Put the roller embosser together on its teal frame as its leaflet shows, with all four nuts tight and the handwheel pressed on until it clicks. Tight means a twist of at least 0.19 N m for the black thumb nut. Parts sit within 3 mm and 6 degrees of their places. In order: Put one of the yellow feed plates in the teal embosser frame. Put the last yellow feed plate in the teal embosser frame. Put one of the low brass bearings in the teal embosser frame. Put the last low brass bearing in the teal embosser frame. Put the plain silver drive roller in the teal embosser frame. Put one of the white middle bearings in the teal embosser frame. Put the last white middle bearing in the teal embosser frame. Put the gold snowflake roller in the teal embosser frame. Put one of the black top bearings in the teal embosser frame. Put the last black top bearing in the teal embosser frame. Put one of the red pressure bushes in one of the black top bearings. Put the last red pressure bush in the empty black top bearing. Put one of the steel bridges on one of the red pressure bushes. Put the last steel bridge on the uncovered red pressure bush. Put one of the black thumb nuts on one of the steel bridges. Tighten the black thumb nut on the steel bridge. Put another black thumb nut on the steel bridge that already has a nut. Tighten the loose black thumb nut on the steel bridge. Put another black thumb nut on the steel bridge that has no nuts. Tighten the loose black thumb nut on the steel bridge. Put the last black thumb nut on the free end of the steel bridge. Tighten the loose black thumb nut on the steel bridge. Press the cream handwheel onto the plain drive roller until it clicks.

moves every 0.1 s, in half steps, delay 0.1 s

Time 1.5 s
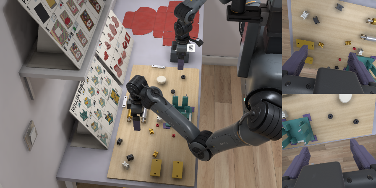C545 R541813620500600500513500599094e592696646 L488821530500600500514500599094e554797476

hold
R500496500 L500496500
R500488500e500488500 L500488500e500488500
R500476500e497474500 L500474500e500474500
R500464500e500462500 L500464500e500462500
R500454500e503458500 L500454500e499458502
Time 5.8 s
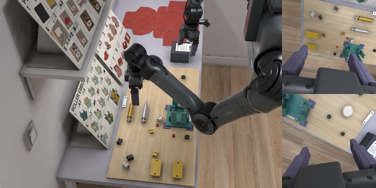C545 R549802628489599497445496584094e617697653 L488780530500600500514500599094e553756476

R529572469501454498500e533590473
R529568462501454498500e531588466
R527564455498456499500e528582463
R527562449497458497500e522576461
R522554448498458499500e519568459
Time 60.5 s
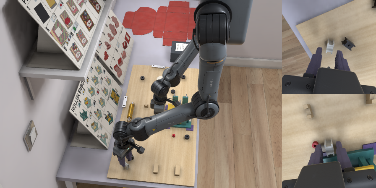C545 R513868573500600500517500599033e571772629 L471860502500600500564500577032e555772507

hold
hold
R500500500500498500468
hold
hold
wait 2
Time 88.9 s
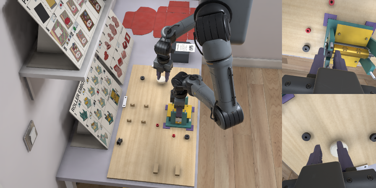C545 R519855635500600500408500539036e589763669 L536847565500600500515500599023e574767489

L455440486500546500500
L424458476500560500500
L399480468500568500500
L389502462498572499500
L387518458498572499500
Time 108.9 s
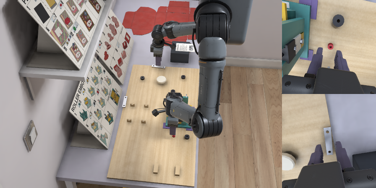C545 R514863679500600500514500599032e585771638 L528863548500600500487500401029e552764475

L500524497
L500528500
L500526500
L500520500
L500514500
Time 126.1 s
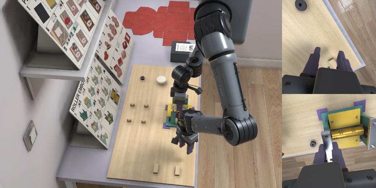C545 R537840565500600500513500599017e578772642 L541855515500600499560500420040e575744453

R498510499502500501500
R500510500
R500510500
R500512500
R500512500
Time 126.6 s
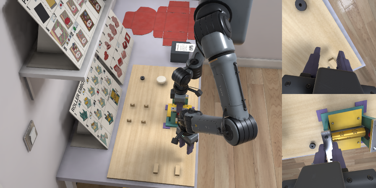C545 R536843565500600501513500599017e578772641 L541855515500600499560500420040e575744453

R500510500
R500510500
R500510500
R500510500
R500508500
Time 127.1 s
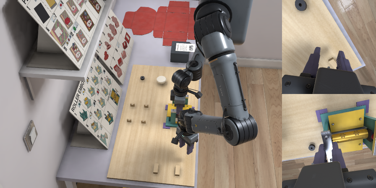C545 R537846565500600501513499599017e579772640 L541855515500600499560500420040e575744453

hold
hold
R500502500500500500515
R500502500500500500509
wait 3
R500500500
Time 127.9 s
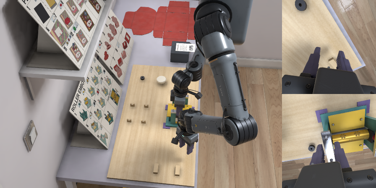C545 R536847565500600501513499599026e579772640 L541855515500600499560500420040e575744453

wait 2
R499476502500500500514 L504492524500494500500
R495454509 L506486552500486500500
R481458539 L511498587500480500500
R465474567 L515514607500476500500
R453488594 L516526605500476500500
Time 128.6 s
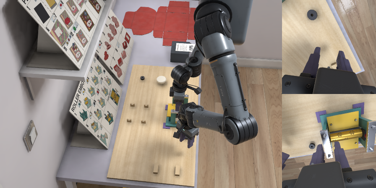C545 R535839568500600500514500599027e578772644 L542854525500600499567500426040e576749458

R443498606 L512530583500478500500
R439506611 L507532550500486500500
R439512611 L504530524500492500500
R440516609 L502518507
R440518612
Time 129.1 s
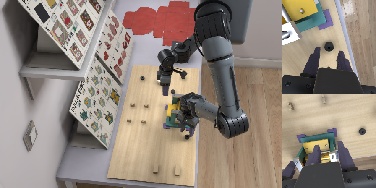C545 R519839597500600500513500599040e591769648 L545862544500600499579499438040e574760473

R440522612
R442526610500500500500
R441530607
R440532606
R441538605
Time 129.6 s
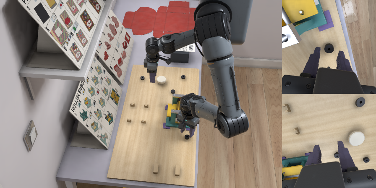C545 R504846628500600500513500599040e591770635 L545863545500600499579499439040e574760473

R446544599
R456548581
R467550561
R482544534
R493534515 L500500500
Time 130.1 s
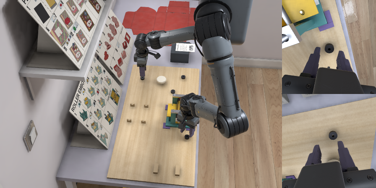C545 R491858652500600500513500599040e574772634 L545863545500600499579499439040e574760473

R497520503
hold
hold
hold
L501514498502500501500
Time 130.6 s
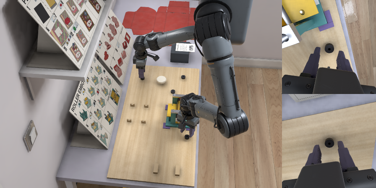C545 R490863654500600500513500599040e571772635 L545863545500600499579499439040e574760473

L500528497
L498532499
L499528502
L502520501e507506514
L501514498e508502509
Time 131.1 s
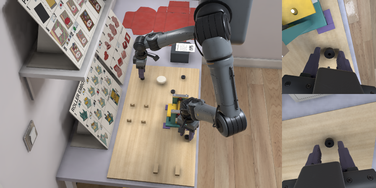C545 R490863654500600500513500599040e571772635 L545870544500600500579500439040e574762476

Le502500504
hold
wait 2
L502500501500500500460
hold
L500500500
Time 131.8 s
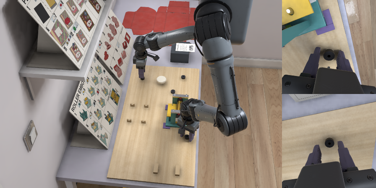C545 R490863654500600500513500599040e571772635 L545871544500600500579500439040e574762477

hold
hold
hold
L500496500500498500500
L500474500500488500500
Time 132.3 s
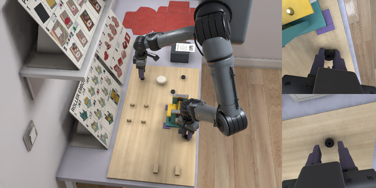C545 R490863654500600500513500599040e571772635 L545871544500600500579500439022e574762477

L499446504500476500500
L498414514500456500500
L496394530500440500500
L495392550498432499500
L492402566498430499500
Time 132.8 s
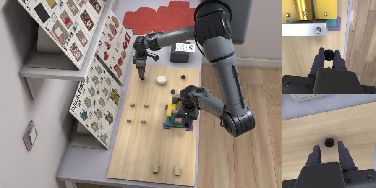C545 R490863654500600500513500599040e571772635 L545850549500600500596500473022e580759474

L492426572500438500500
L493452567498450499500
L496484549498466499500
L498510527500482500500
L501514508500492500500
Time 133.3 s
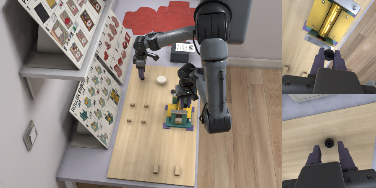C545 R490863654500600500513500599040e571772635 L543836565500600500598500519022e563766482

hold
hold
hold
hold
hold
L500500500
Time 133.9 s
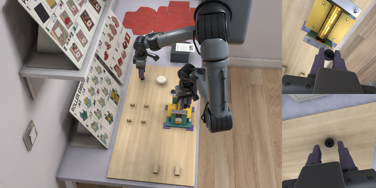C545 R490863654500600500513500599040e571772635 L543838566500600500598500521022e564767484

L501504498
L501506496
L502508494
L502508491
L501510493
L501510496
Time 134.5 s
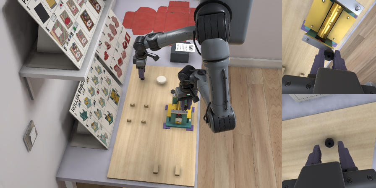C545 R490863654500600500513500599040e571772635 L543839564500600500598500521022e567766483

L503510500
L500512500
L500512500
L500508500
L500500500
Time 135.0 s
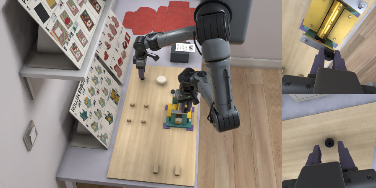C545 R490863654500600500513500599040e571772635 L543842564500600500598500521022e571766484

hold
hold
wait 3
L500500500502546501500
L498500499502594501500
L498500499500608500500
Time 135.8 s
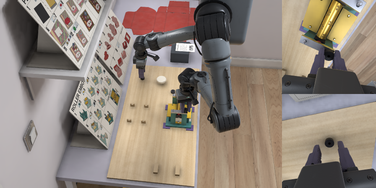C545 R490863654500600500513500599040e571772635 L543842564500600500600500507022e570765483

L498500499499608502500
L498500499499608502500
L498500499499602502500
L498500499499564502500
L498500499500522500500
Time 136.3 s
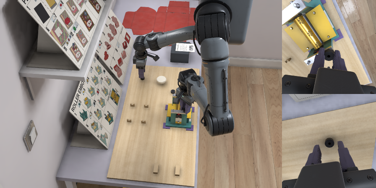C545 R490863654500600500513500599040e571772635 L543842564500600500559500420022e563765478

hold
hold
hold
hold
L498500499499500502515
L498500499499500502506
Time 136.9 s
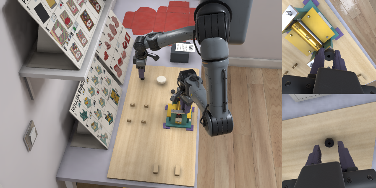C545 R490863654500600500513500599040e571772635 L543842564500600500551500414022e563765478

L498500499500500500500
hold
hold
hold
hold
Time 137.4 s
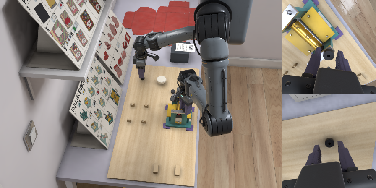C545 R490863654500600500513500599040e571772635 L543843564500600500551500414029e562765478

hold
L501502498
L504504495
L513504497
L525502511
L527502517
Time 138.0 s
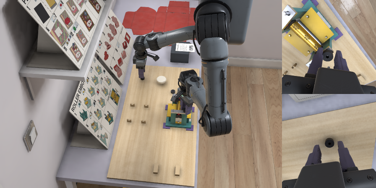C545 R490863654500600500513500599040e571772635 L544843564499600500551501414028e562764477

L514500517
L483500502
L449500480
L449500468
L475498474
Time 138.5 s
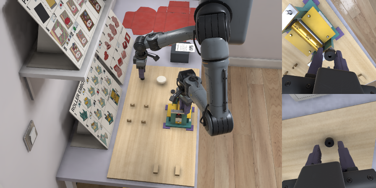C545 R490863654500600500513500599040e571772635 L541843563500600500551500414028e563765479

L514500496
L550500524
L553500534
L526500525
L482500503
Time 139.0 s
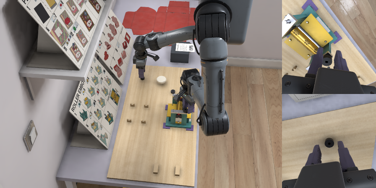C545 R490863654500600500513500599040e571772635 L547843566499600500551500414028e560765478

L450500479
L449500468
L475500474
L514500496
L552500522
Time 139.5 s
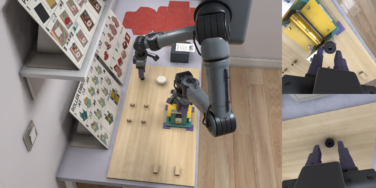C545 R490863654500600500513500599040e571772635 L540843561500600500551500414028e565764477

L551500532
L526500525
L485500503
L450500479
L448500469e542492491
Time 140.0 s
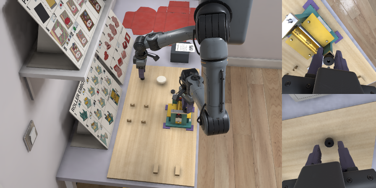C545 R490863654500600500513500599040e571772635 L544843565500600500551500414028e560765479

L474498475e526492488
L517500496e496496489
L550500521e466504500
L552500531
L526500525
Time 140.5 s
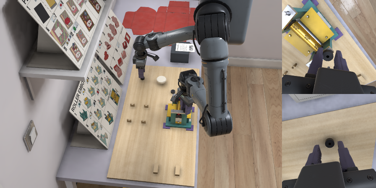C545 R490863654500600500513500599040e571772635 L545843564499600500551501414028e562764478

L486500504
L450500479
L449500468
L472500474
L517500496
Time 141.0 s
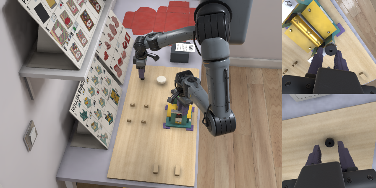C545 R490863654500600500513500599040e571772635 L539843562500600500551500414028e565764478

L552500522
L551500532
L525500523
L485500503
L450500479
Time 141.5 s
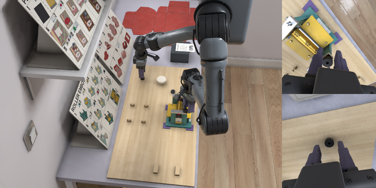C545 R490863654500600500513500599040e571772635 L547843566499600500551500414028e560765479

L446500468
L472500474
L508500491
L528500507
L527500515
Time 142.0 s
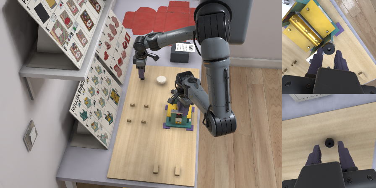C545 R490863654500600500513500599040e571772635 L541843561499600500552501414028e565764477

L515500510
L502500507
hold
hold
hold
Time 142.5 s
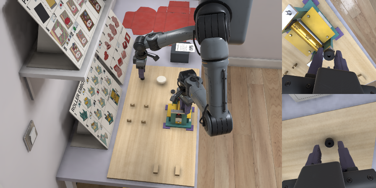C545 R490863654500600500513500599040e571772635 L543843564499600500551500414028e563765478

L503500497
L507500495
L519500503
L530500514
L521500518
L500500513
